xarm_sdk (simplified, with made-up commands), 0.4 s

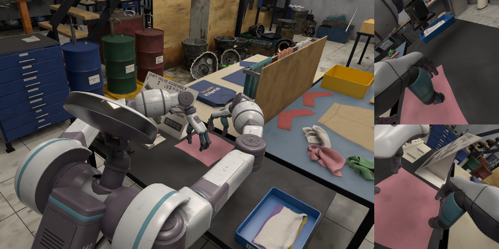R 981 13 70, -1 0 -100, 21 98 -1, 64, tips 21 16 153, 30 100 154, 6 100 155. L 801 56 66, -1 0 -100, 20 98 0, 64, tips 21 -16 153, 30 -100 154, 5 -101 154. Base. Camera -274 -463 941, 74 40 -53, 50 -86 5
right.set_servo_cartesian([981.1, 12.9, 70.1, -179.7, -0.3, 168.1])
right.set_gripper_position(457)
right.move_thumb(21.1, 15.8, 153.3)
right.move_index(29.8, 100.2, 154.5)
right.move_middle(6.0, 100.1, 154.9)
left.set_servo_cartesian([800.9, 56.3, 65.9, -179.8, -0.5, 168.4])
left.set_gripper_position(457)
left.move_thumb(21.1, -16.0, 153.2)
left.move_index(29.7, -100.3, 154.4)
left.move_middle(5.5, -100.5, 154.3)
base.move(0.0, 0.0, 0.0)

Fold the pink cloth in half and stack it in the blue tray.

right.set_servo_cartesian([984.0, 17.7, 66.7, -179.6, 0.1, 168.1])
right.set_gripper_position(459)
right.move_thumb(21.2, 15.9, 153.3)
right.move_index(29.8, 100.7, 154.5)
right.move_middle(6.1, 100.2, 154.8)
left.set_servo_cartesian([804.0, 62.1, 63.8, -180.0, -0.4, 168.4])
left.set_gripper_position(458)
left.move_thumb(21.2, -16.5, 153.2)
left.move_index(29.7, -99.7, 154.4)
left.move_middle(5.5, -99.8, 154.3)
base.move(0.0, -0.1, 0.0)
